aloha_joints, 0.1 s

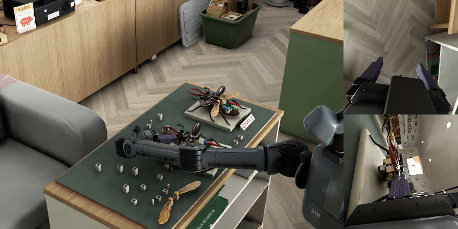R joints 85 36 115 43 9 117 30, 202 -738 940, -96 27 1, 0 -2 100, 4. L joints 22 -10 -37 90 13 -115 26, 463 -38 707, 0 0 -100, 0 -100 0, 94. Torso joints 249. Base. Camera 1135 633 2110, -47 -70 -54, -84 55 2
[0.390, -0.181, -0.644, 1.573, 0.229, -2.001, 0.450, 1.00, 1.481, 0.624, 2.010, 0.756, 0.164, 2.041, 0.518, 0.04, 0.249, 0.000, 0.000, 0.000]

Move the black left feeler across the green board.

[0.387, -0.179, -0.644, 1.574, 0.229, -1.999, 0.450, 1.00, 1.466, 0.603, 1.978, 0.783, 0.027, 2.004, 0.347, 0.00, 0.250, 0.000, 0.000, 0.000]
